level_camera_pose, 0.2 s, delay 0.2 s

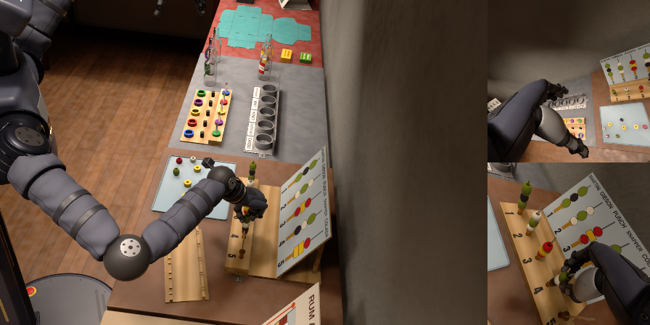R 97 998 964, 0 100 0, 85 -1 53, 13, tips 15 33 124, 24 61 125, 6 61 125, -10 43 56, -22 42 51. L -122 524 1229, 0 100 0, -94 0 -33, 96, tips 15 12 123, 21 -106 124, 4 -106 125, -13 -107 122, -28 -104 102. Base. Camera 1977, 6 64 77, 100 -9 0
R524749491500600500585499553013t500500500i500500500m500500500r500500500l500500500 L470631557500600500406500467096t500500500i500500500m500500500r500500500l500500500 B500500500

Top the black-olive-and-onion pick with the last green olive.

R524750491500600500585500553030t500489500i499512500m500511501r500498504l500498503
